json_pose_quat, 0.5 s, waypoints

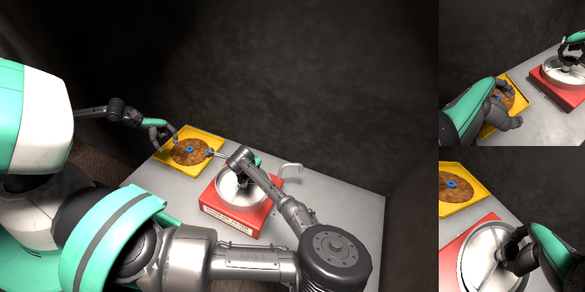R 451 -223 157, 0 0 -100, 99 13 0, 38, tips 15 20 124, 23 73 125, 6 74 125, -10 43 56, -22 42 51. L 417 81 206, -11 -40 -91, -97 25 0, 51, tips 15 -14 125, 23 -80 126, 7 -80 125, -10 -40 66, -21 -39 60. Base. Camera -40 -416 804, 63 37 -69, 48 -87 -2
{"right": {"position": [0.451, -0.223, 0.157], "rotation": [0.001, -0.658, -0.753, 0.002], "gripper": 0.038, "thumb": [0.015, 0.020, 0.124], "index": [0.023, 0.073, 0.125], "middle": [0.006, 0.074, 0.125], "ring": [-0.010, 0.043, 0.056], "little": [-0.022, 0.042, 0.051]}, "left": {"position": [0.417, 0.081, 0.206], "rotation": [0.168, 0.598, -0.773, 0.129], "gripper": 0.051, "thumb": [0.015, -0.014, 0.125], "index": [0.023, -0.080, 0.126], "middle": [0.007, -0.080, 0.125], "ring": [-0.010, -0.040, 0.066], "little": [-0.021, -0.039, 0.060]}, "base": [0.000, 0.000, 0.000]}

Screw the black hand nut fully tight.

{"right": {"position": [0.455, -0.223, 0.157], "rotation": [-0.001, -0.957, -0.291, -0.003], "gripper": 0.023, "thumb": [0.019, 0.055, 0.113], "index": [0.022, 0.057, 0.121], "middle": [0.006, 0.056, 0.119]}, "left": {"position": [0.418, 0.081, 0.206], "rotation": [0.169, 0.598, -0.773, 0.128]}}
